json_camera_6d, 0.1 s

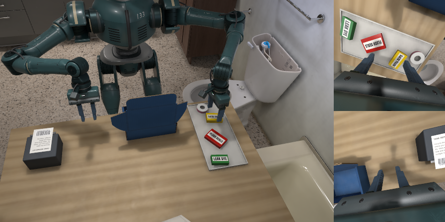R -310 25 996, 4 87 48, -98 14 -17, 34. L 208 4 1090, -1 73 68, -31 -65 69, 81. Base. Camera 924, 4 -65 -75
{"right": {"position": [-0.310, 0.025, 0.996], "rotation": [0.213, 0.466, -0.859, -0.976, 0.139, -0.167], "gripper": 0.034}, "left": {"position": [0.208, 0.004, 1.090], "rotation": [-0.952, 0.202, -0.232, -0.307, -0.654, 0.691], "gripper": 0.081}, "base": [0.000, 0.000, 0.000]}

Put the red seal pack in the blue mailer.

{"right": {"position": [-0.310, 0.025, 0.996], "rotation": [0.214, 0.466, -0.858, -0.976, 0.139, -0.167], "gripper": 0.034}, "left": {"position": [0.211, 0.027, 1.077], "rotation": [-0.998, -0.052, 0.028, 0.057, -0.706, 0.706], "gripper": 0.081}, "base": [0.000, 0.000, 0.000]}
